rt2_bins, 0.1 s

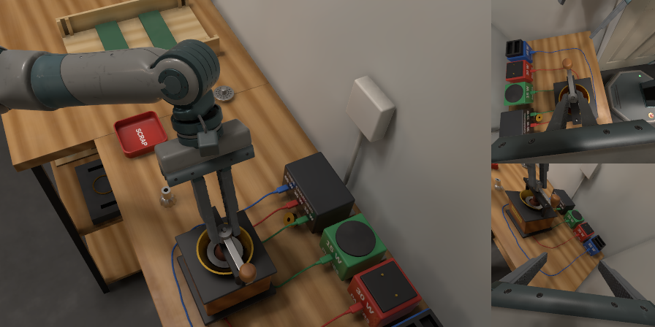R 579 -231 164, 71 31 -63, 65 -64 42, 128. L 613 25 175, 3 -43 -90, -100 -7 0, 23. Camera 503 -313 831, 23 55 -80, 93 -36 2

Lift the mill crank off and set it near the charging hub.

0 128 128 128 128 128 128 0 128 129 138 128 128 128 254
